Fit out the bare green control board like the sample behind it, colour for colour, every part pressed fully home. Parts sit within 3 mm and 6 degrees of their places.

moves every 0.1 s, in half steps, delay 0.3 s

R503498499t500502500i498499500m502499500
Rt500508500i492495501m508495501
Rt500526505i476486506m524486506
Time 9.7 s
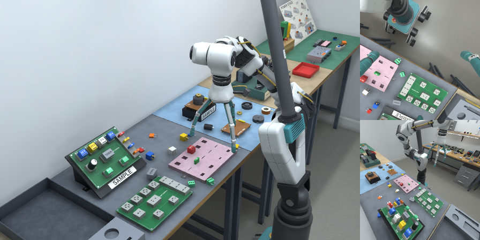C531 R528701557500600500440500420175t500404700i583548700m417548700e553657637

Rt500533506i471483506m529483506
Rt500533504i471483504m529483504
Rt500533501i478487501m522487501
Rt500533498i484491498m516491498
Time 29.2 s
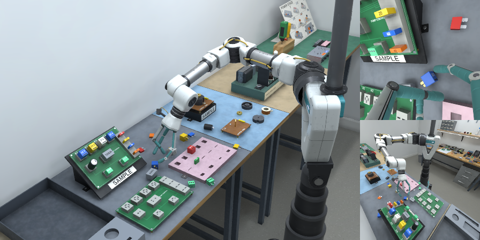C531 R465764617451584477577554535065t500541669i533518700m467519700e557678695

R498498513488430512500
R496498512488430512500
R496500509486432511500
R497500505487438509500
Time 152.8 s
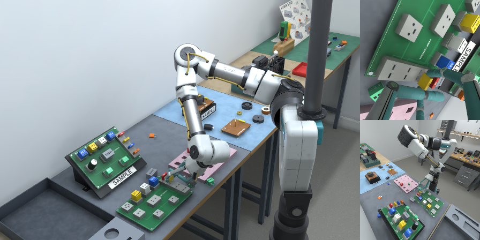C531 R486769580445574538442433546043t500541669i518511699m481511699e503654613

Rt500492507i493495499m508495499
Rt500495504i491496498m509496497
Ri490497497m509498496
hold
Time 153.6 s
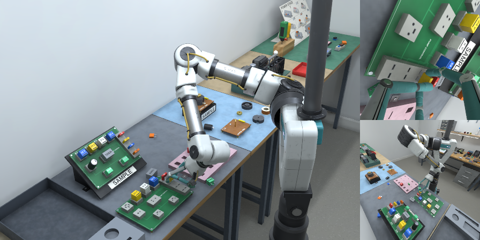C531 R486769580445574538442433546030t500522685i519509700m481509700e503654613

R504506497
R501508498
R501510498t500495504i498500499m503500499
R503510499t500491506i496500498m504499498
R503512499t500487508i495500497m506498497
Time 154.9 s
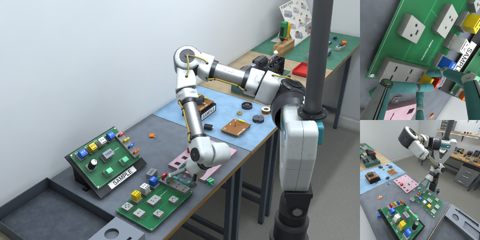C531 R486771580444574539442432546031t500522684i519510699m482510700e502656612

Rt500517488i510506500m490506500
Ri511506500m489507500
Ri511506499m489506499
Ri502502500m497502500
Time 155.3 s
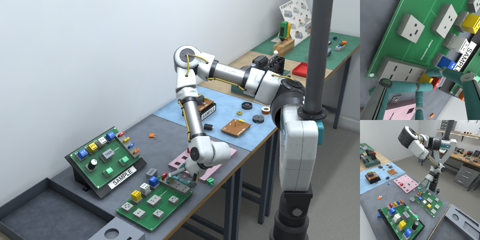C531 R486770580445574538442433546029t500521685i519509700m481509700e502656612

Rt500500499i497499500m503499500
Ri496499500
Ri497499500m503499500
hold
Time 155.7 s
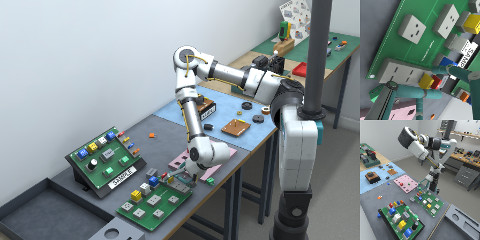C531 R486771580445574538442433546057t500538673i529516699m471516700e502656612

hold
R501482498500514500500
R502466496498530499500
R500462496499550497500
R501468494497562496500e496502489
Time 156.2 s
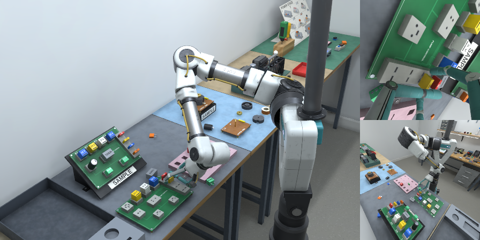C531 R486771580445574538442433546051t500537673i525514699m475514700e502656613

R502478496497570496500e492516489
R502484496496574498500
R503490499496576498500
R502492501496576498500
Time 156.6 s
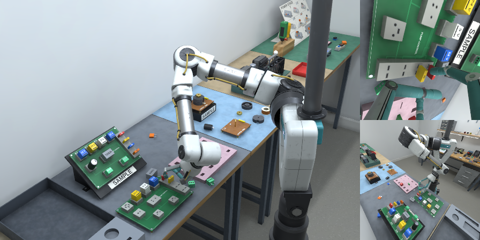C531 R487766581460576552457435563051t500537673i525514699m475514700e502656612

R503492504496576498500
R504494504496574500500
R505494507496574500500
R504496509495574502500
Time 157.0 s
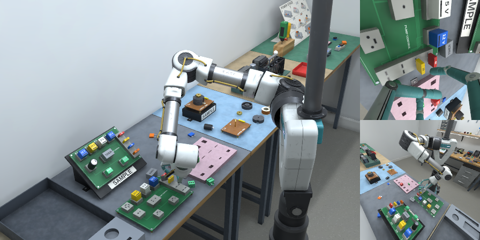C531 R489764582493578563494437578051t500537673i525514699m475514700e501661612

R504496509495576502500
R506496510496576503500
R506496510496576503500e517520546
R507496513496574503500e519516547
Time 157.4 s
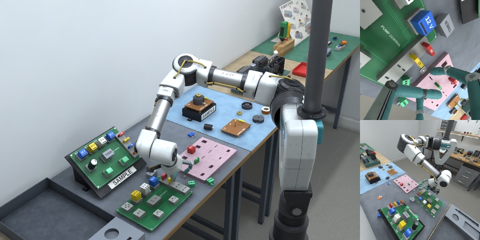C531 R492763583521580557531440574051t500537673i525514699m475514700e502666618

R509498513496574503500
R509498513496574503500
R510498512496576503500
R512498512498576504500
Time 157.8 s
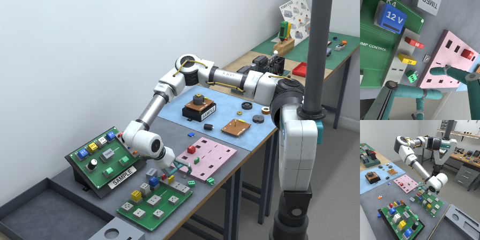C531 R494763584542581540562442553051t500537673i525514699m475514700e505670626

R513498515498576504500
R514496516498574504500
R515498514499574506500
R516498512499576506500e564504574
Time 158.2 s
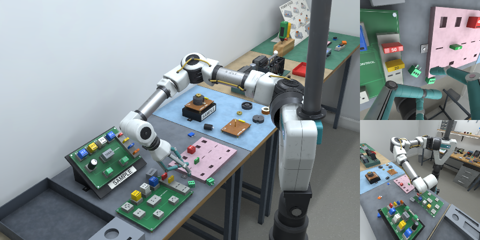C531 R496763585553583519579444524051t500537673i525514699m475514700e510672635

R516498512500576504500
R516498512500576504500
R518498513500576504500
R519500512502576505500
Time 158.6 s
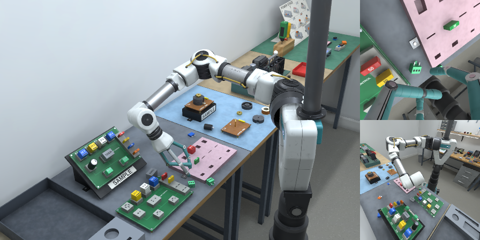C531 R499764586553585493583447486051t500537673i525514699m475514700e520674648

R520500510503576504500
R518502509503574504500
R519504507503574504500
R519506507503574504500e597504548
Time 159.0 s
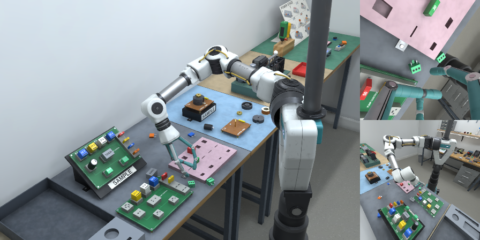C531 R501764587541586471569449449051t500537673i525514699m475514700e535675661

R518510504503568504500e588504539
R516514504502560501500e576502531
R513520502502548501500e557512520
R508526502502534501500e538514512
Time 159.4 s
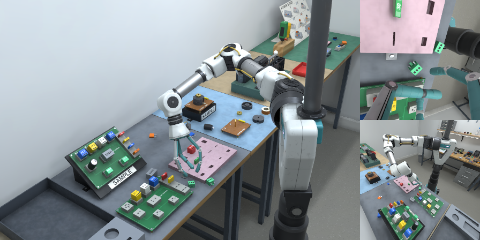C531 R503765588523587457540452422051t500537673i525514699m475514700e552676671

R505518498502520501500e520510505
Re510504503
hold
R501498498
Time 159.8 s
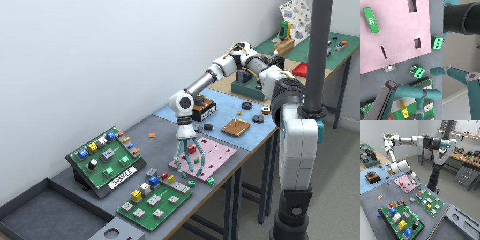C531 R503769588509588454518453414051t500537673i525514699m475514700e562677675

hold
hold
hold
R504512493
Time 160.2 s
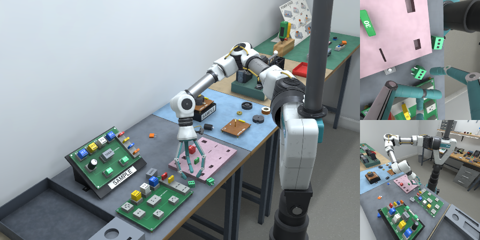C531 R503770588508588454516453413051t500537673i525514699m475514700e563677675

R505524489
R504534491
R503532495
R502528496500502500500
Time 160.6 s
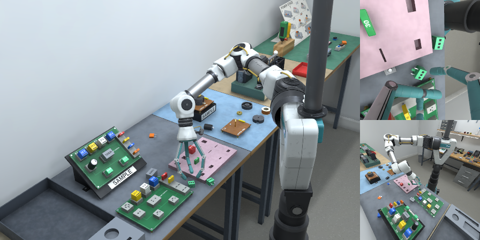C531 R504771588508588454516453413051t500537673i525514699m475514700e563677675

R501520498
R501512498
hold
hold
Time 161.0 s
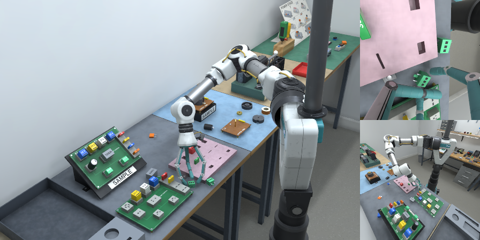C531 R504777587508588454515453413051t500537673i525514699m475514700e561679674

hold
Ri490494500m510495500
Ri492495502m509495501
Ri491495502m510495501
Ri490495500m510494500
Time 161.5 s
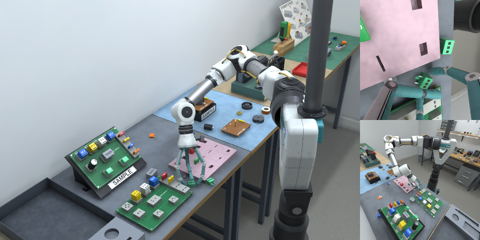C531 R504779587508588454515453413050t500537673i525514699m475514700e561680674

Ri488495499m511494500
Ri486495498m513494498
hold
Ri487496497
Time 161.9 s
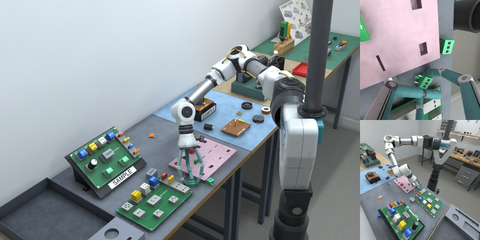C531 R504778587508588453515453413038t500537673i518509702m483509702e561680674

Rm513496497
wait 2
R499480502500494500500
R496462507500484500500
R487452518500468500500
R480456532501452498500
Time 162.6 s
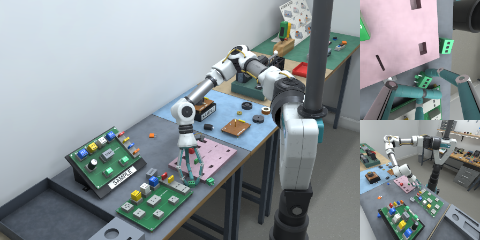C531 R504778587508588453515453413037t500537673i517508703m483508703e561680674

R469466545500440500500e449484481
R463474556500434500500
R463484562502432501500
R461488565502432501500
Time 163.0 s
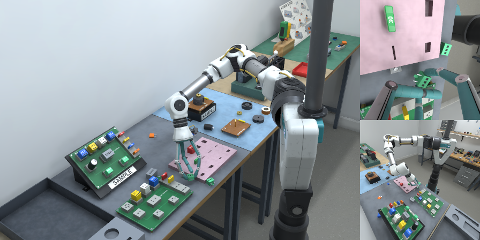C531 R502771592518588456533453418036t500537673i517507703m483506703e558678673

R460492567500432500500
R459494569500432500500
R461496570502432501500
R461496570502432501500
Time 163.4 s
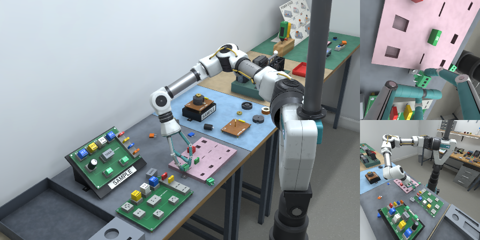C531 R496768604534588467563453439036t500537673i517507703m483506703e547676669

R461498570502432501500
R461498570502432501500e450488462
R463498569502432501500
R464496567502432501500
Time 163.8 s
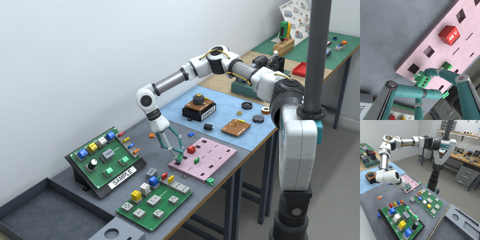C531 R488768620545588486584452474036t500537673i517507703m483506703e535675661

R466498568502430501500
R464500567502430501500
R467500566502430501500
R470502565500432500500
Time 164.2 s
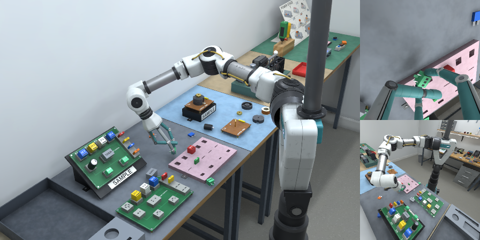C531 R482768632547588503588452506036t500537673i517507703m483506703e529673656

R471506564500432500500
R472514560500434500500
R478522549502438501500
R482530540501446503500
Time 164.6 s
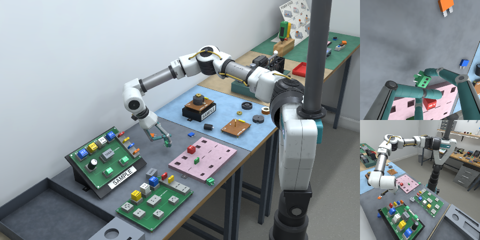C531 R476769646542588522577453542036t500537673i517507703m483506703e526672653

R489536526501462503500
R495540515500476500500
R499530506500488500500
hold
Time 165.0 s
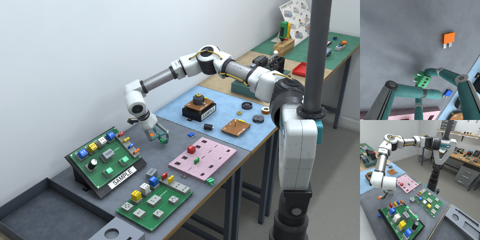C531 R471774657530588536556453568036t500537673i517507703m483506703e527672654

hold
hold
Ri509505500m491505500
Ri511506500m489506500
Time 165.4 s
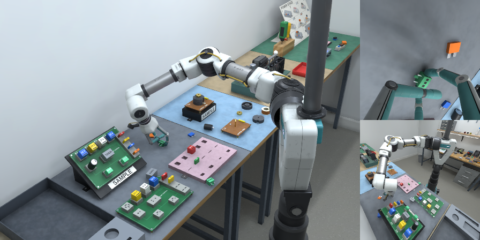C531 R470778658528588538552453571037t500537673i517507703m483507703e526674654

Ri511506500m489506500
Ri506504499m495504499
Ri500501498m501502498
Ri497500498m503501498
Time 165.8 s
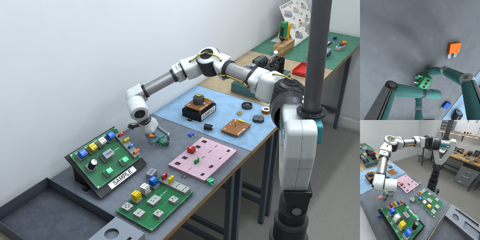C531 R470779658528588538552453571050t500537673i525512703m474512703e526674654

Ri497500498m503500498
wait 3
R504492500486500511500
R507488504471500522500e567490554
R511484510457502532500
